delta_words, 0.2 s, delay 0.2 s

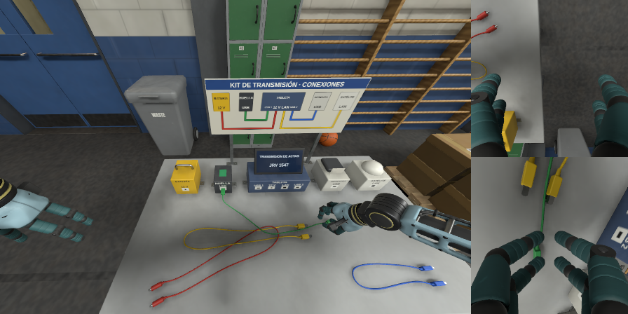R 340 571 256, -14 93 33, -39 -36 85, 12, tips 19 -14 131, 19 14 131, -19 14 131, -19 -14 131. L -431 386 148, 0 100 0, -100 0 -1, 112, tips 19 66 131, 19 -66 131, -19 -66 131, -19 66 131. Base. Camera 640, 0 70 72, 100 0 0

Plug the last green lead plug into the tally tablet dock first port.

R right 26 down 13 near 6 tipaway 1 cw 5 open 1t500500500i500500500m500500500r500500500 L right 0t500500500i500500500r500500500 B500500500
